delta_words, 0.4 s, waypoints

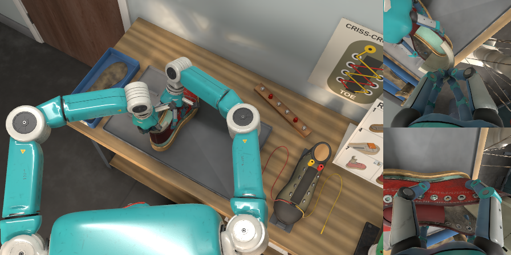R -70 1232 606, -19 93 -32, -94 -27 -21, 93, tips 0 -50 124, 52 0 123, 0 56 124, -62 0 125. L -125 1130 516, 7 100 5, 87 -3 -48, 12, tips 0 12 122, 5 0 123, 0 -14 122, -6 0 123. Base. Camera 1343, 1 91 41, 100 -1 0

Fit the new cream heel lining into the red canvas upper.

R right 0 close 14t500525496i455500488m500453491r549500495 L right 1 down 23 tipaway 0 close 12t501486491i476500483m504520488r520500487 B500500500
